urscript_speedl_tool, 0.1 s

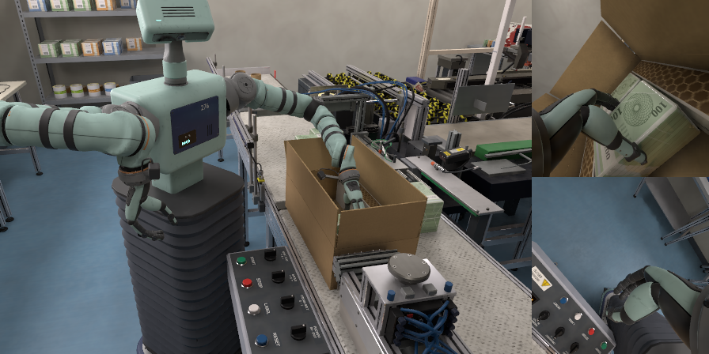R -200 445 646, 61 76 21, -72 65 -24, 24, tips 12 21 104, 18 58 105, 3 58 105. L 266 655 997, 7 97 -22, -22 24 95, 78, tips 12 9 104, 18 -81 105, 4 -82 105. Base. Camera 780, 0 46 89, 100 0 0

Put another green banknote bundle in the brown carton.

speedl(in_tool([0.000, 0.000, 0.000, 0.00, 0.00, 0.00]), a=5) # right
rq_move(178) # right
set_thumb([0.000, 0.000, 0.000]) # right
set_index([0.000, 0.000, 0.000]) # right
set_middle([0.000, 0.000, 0.000]) # right
speedl(in_tool([0.001, -0.005, -0.001, 0.00, 0.00, 0.00]), a=5) # left
rq_move(56) # left
set_thumb([0.016, 0.004, -0.001]) # left
set_index([0.000, 0.000, 0.000]) # left
set_middle([0.000, 0.000, 0.000]) # left
set_base([0.000, 0.000, 0.00])
